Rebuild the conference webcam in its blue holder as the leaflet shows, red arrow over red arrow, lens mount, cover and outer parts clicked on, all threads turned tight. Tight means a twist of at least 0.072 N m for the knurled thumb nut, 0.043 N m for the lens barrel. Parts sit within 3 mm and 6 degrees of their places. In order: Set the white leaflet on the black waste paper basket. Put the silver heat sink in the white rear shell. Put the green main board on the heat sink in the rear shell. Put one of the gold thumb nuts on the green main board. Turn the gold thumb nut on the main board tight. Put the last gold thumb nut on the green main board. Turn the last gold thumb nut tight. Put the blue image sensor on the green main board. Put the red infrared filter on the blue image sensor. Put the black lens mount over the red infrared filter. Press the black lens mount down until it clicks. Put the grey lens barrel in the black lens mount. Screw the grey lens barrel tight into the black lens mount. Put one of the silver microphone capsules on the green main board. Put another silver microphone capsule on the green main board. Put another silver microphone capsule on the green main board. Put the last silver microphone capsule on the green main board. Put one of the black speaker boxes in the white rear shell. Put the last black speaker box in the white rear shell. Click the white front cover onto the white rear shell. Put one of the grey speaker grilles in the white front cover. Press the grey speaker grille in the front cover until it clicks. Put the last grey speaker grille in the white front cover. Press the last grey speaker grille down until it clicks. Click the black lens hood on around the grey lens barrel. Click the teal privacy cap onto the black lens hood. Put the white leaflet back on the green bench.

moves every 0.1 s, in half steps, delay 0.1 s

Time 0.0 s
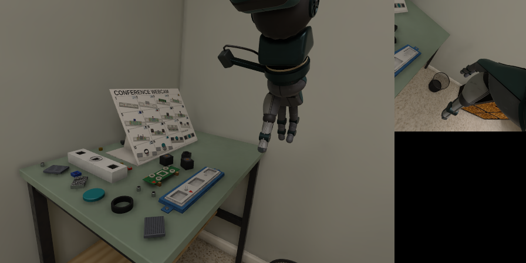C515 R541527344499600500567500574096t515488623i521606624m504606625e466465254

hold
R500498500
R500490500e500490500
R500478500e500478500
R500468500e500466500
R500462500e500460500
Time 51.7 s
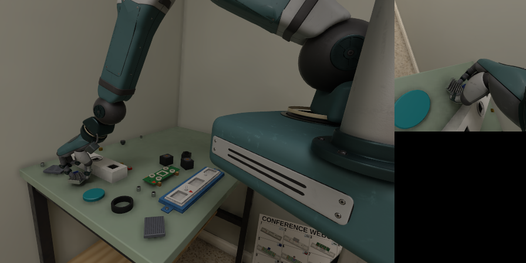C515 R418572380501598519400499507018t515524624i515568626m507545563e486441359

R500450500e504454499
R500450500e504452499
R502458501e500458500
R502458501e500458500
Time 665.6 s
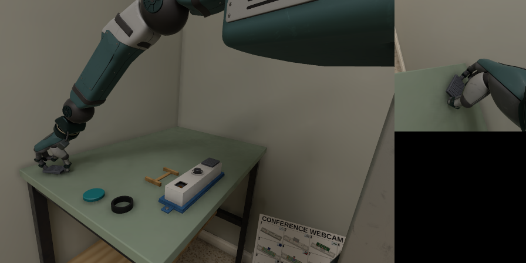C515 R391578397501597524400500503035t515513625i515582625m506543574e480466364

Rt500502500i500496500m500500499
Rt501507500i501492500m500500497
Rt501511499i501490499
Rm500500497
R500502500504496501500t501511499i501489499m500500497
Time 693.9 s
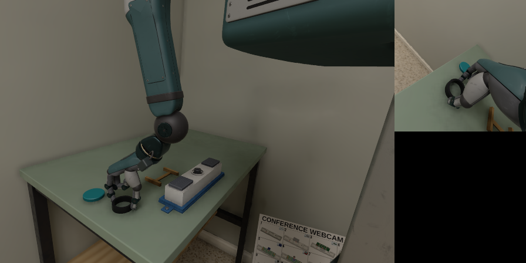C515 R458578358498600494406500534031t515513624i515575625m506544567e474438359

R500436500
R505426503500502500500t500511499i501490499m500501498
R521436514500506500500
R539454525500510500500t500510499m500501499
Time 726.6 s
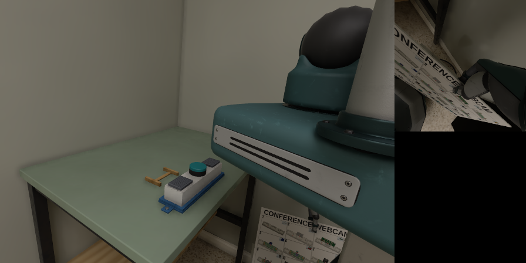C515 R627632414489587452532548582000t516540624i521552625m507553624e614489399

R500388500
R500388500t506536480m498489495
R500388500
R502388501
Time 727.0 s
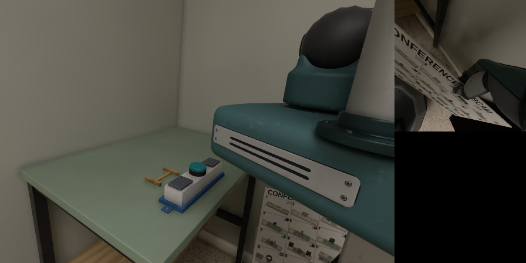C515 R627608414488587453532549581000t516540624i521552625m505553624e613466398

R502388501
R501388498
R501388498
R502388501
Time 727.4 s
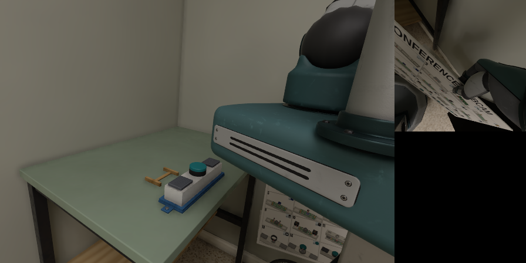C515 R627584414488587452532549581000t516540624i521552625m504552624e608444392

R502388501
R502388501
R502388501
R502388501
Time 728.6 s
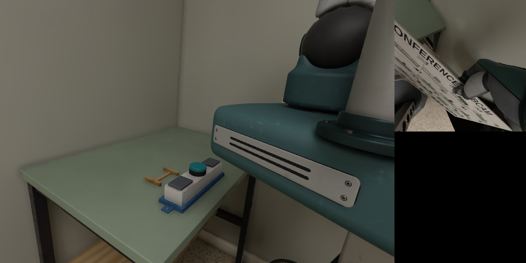C515 R627512414488587452532549581000t516540624i521552625m504552624e579404361

R496404509498496501500
R483430535498490501500
R466456557500484500500
R444480570500478500500
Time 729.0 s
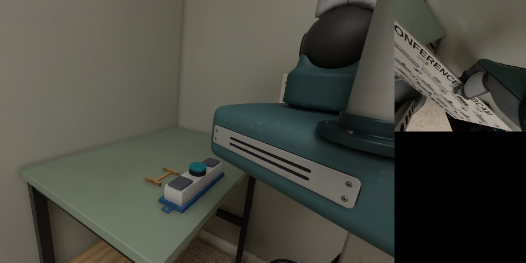C515 R624494420491587451526549583000t516540624i521552625m504552624e573401356

R422492568500474500500
R403500553498472501500
R392500540498470499500i497474486m500491495
R388500532500470500500
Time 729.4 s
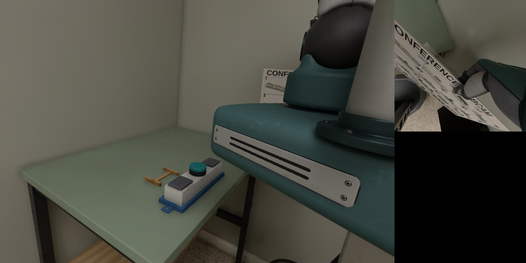C515 R608493431500587450511550586000t516540624i521552625m504552624e570401359

R388500532500472500500
R387500534500472500500
R387500534500470500500
R387500534500470500500
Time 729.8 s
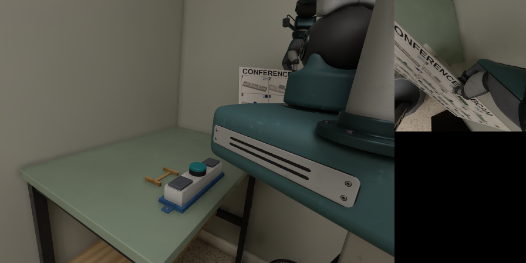C515 R585493438511587452491549587000t516540624i522552626m503552624e564400359

R387500536500472500500
R388500539500472500500
R390500541500472500500
R391500544500474500500
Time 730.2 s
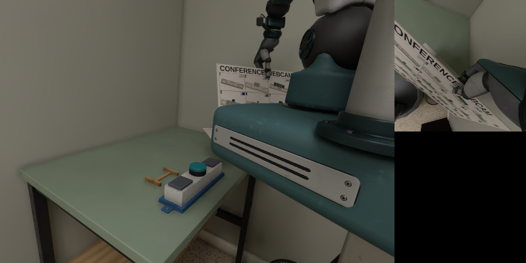C515 R560493448523587456470549582000t516540624i522551626m503552624e558402365

R393500546500476500500
R396500549500478500500
R406500550500480500500
R440500532
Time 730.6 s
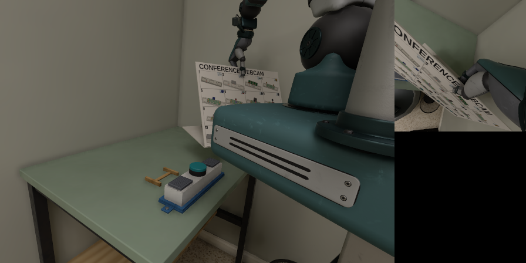C515 R541493457529587460458550576000t516540624i522551626m503552624e553405372

R476500512
hold
R501500498
hold
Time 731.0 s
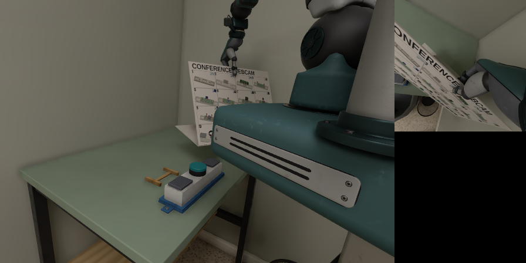C515 R536493459530587461456549575000t516540624i522551626m503552624e550408377

hold
R461498523500492500500
R420498545500484500500
R397500551500480500500
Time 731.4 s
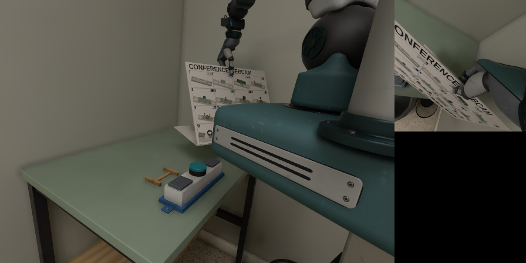C515 R530493463532587462453549573000t516540624i522551626m503552624e549409379

R396500547500482500500
R397498537500482500500t505536480i497473486m502491496
R394498532500482500500
R391500529500484500500
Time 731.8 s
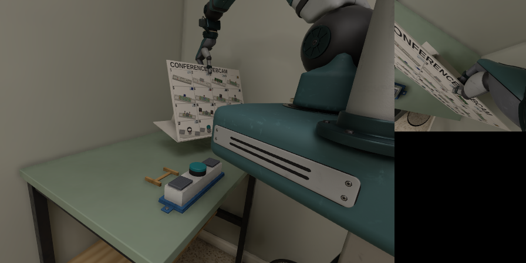C515 R505493474538587467442550565000t515540624i521551626m503552625e536421392

R392500523500484500500
R392498517502484501500
R390498508504482501500
R390500494505482503500
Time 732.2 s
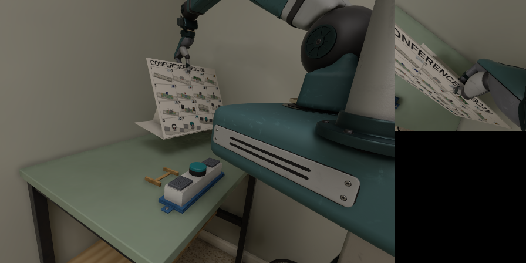C515 R485493478541587472435549558000t515540624i521551626m504552625e527432398

R393500482507482504500
R403508476505482503500
R417522476503484503500
R446550484500492500500
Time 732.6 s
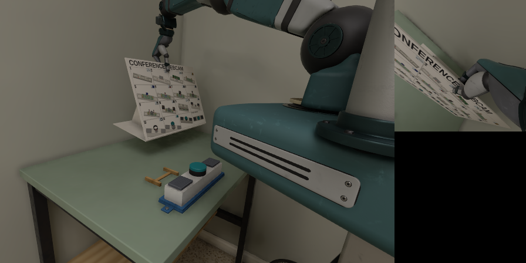C515 R463494475542589481427546551000t515540624i521551626m504552625e515444400

R473570491497498497500
R492570498493500496500
R498558501495500497500
R500542500
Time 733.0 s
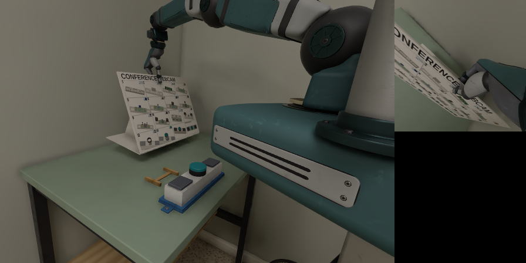C515 R457508473544587479427548548000t515540624i521551626m504552625e510452401

R502530499498500499500
R502526501
R498532501500500500500
R490526506503498503500
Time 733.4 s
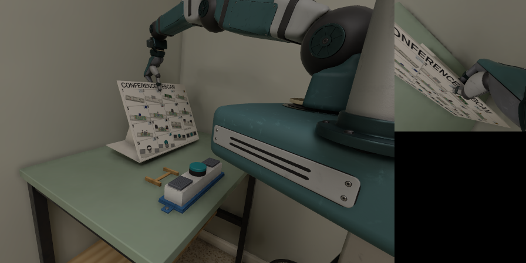C515 R457517473545587479427549547000t515540624i521551626m504552625e509456402

R480518511507498504500
R476514514509496506500
R474516514509496506500
R478512513509496506500
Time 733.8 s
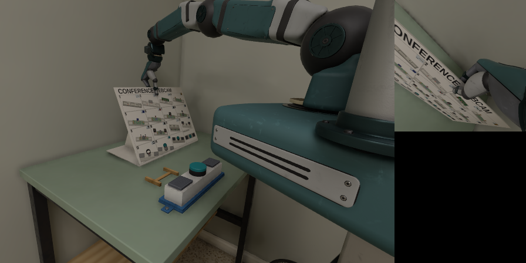C515 R453520476542589484424544548000t515540624i521551626m504552625e508459402

R483510510507496504500
R490504506503498503500
hold
hold
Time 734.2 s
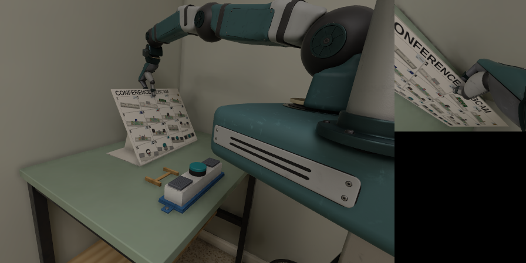C515 R450522478540591488422540548000t515540624i521551626m504553625e507462402

hold
R500504500t502520492i499486494m501495498
Rt500499500i500499500m500499500
R500504500500500500500t500498500i500502500m500502500
Rt500497500i500505501m499504500
Rt500491500i500514500m500512500
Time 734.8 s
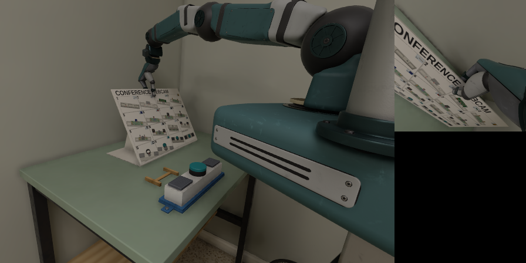C515 R450522478540591489422540548001t515537624i521552626m504554625e507461402

Rt501483499i499518499m500516500
Rt501485500i500514499
Rt500493500
Rt500500501i500502500
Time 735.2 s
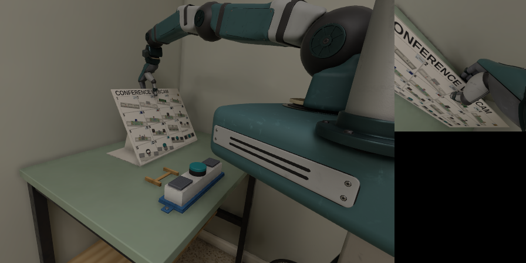C515 R450522478540591488422540548030t515523624i521568625m504568625e507461402

Rt500502500
hold
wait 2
R493482504505500503500
R483462508511498507500
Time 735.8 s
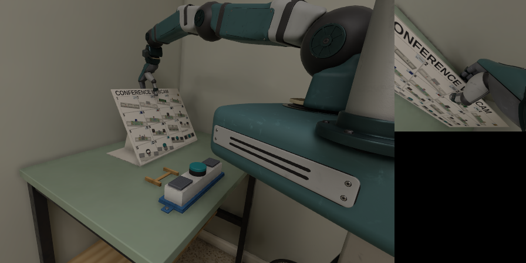C515 R450522478540591489422540548032t515523624i521570625m504570625e507460402

R476442512514498510500
R474434514515498512500
R488436499514498510500
R510442478509498506500
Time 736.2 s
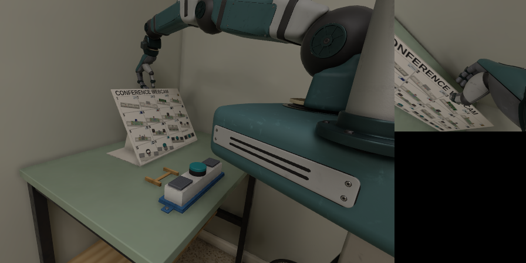C515 R445512481533594498419530551032t515523624i521570625m504570625e507456400

R527444460
R535454453t500494500i500506500m500506500
R529468462500500500500t500485500i500515500m500515500
R519480474
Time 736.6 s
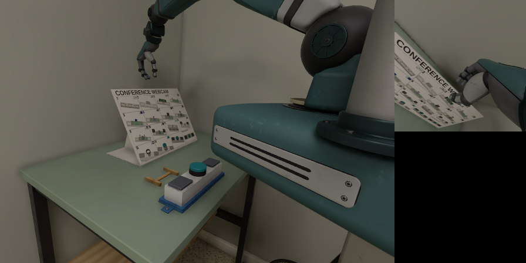C515 R449500474531595502418525551034t515522624i521571625m504572625e513434392

R509490488500500500500t500490500
R503496497
hold
hold
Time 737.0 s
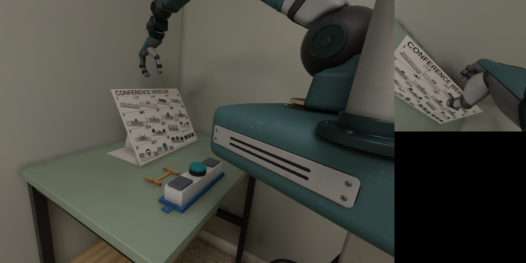C515 R452497470530595502418525551061t515509624i521585625m504585625e516428388

hold
hold
hold
hold
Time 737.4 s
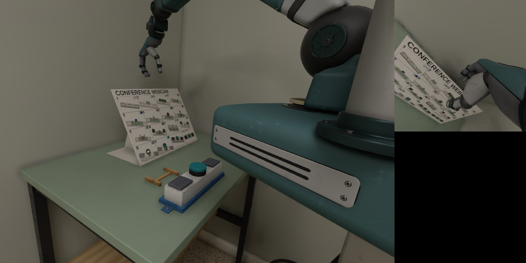C515 R452497470530595502418525551062t515508624i521585625m504585625e516429389

hold
hold
hold
hold
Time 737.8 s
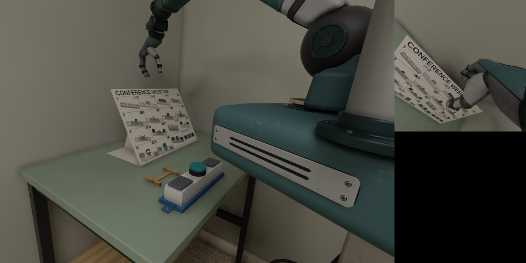C515 R452497470530595502418525551062t515508624i521585625m504585625e516429389

done
